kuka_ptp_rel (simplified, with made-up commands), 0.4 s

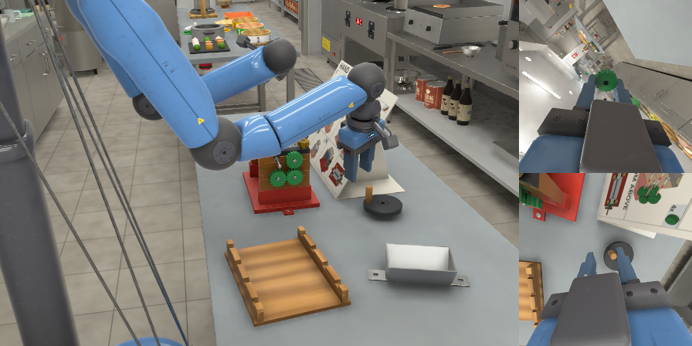R joints 0 22 88 14 -102 -103, 586 -164 107, 12 24 -96, 95 27 18, 39. L joints -29 18 97 -77 -112 -68, 524 203 265, 22 91 -34, -77 -5 -63, 36. Torso joints 731. Base. Camera 0 -1063 600, 33 84 -42, 92 -38 -4

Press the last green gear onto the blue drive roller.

R: PTP_REL {A1 -2.84, A2 5.52, A3 -6.36, A4 -8.26, A5 -3.46, A6 -25.85}
L: GRIP(0.0)
